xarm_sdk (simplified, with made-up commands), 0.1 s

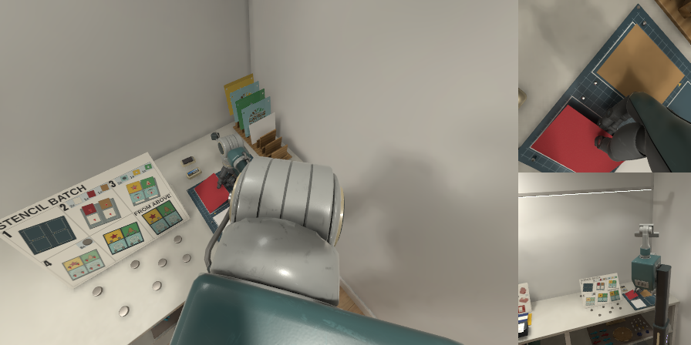R 318 -449 37, 44 59 -68, -44 -52 -73, 0, tips 15 40 124, 24 52 125, 6 52 125, -10 43 56, -22 42 51. Base. Head -77 57. Camera 67 -74 786, 13 -53 -84, -97 -23 0
arm.set_servo_cartesian([317.7, -449.2, 36.6, -133.1, 1.8, -38.5])
arm.set_gripper_position(0)
arm.move_thumb(15.1, 40.4, 124.5)
arm.move_index(23.9, 51.9, 125.5)
arm.move_middle(6.4, 52.2, 124.8)
arm.move_ring(-9.9, 43.1, 56.0)
arm.move_little(-22.0, 41.9, 51.0)
base.move(0.0, 0.0, 0.0)
head.move(-76.6, 56.7)

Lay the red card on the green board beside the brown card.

arm.set_servo_cartesian([316.6, -449.9, 34.9, -133.3, 1.8, -38.6])
arm.move_thumb(16.1, 52.2, 120.0)
arm.move_index(22.5, 46.3, 123.4)
arm.move_middle(5.7, 45.8, 121.4)
arm.move_ring(-10.0, 43.3, 56.0)
arm.move_little(-21.7, 42.0, 51.0)
base.move(-0.1, 0.0, 0.0)
